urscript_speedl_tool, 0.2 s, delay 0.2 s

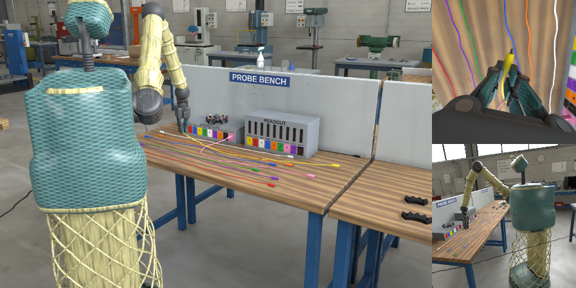R -207 667 2242, -4 100 8, 88 -1 48, 13. Base. Camera 774, -1 32 95, 100 2 0

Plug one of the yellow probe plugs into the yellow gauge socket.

speedl(in_tool([0.066, 0.057, -0.016, -0.05, 0.00, 0.72]), a=5)
rq_move(255)
set_base([0.000, 0.000, 0.00])
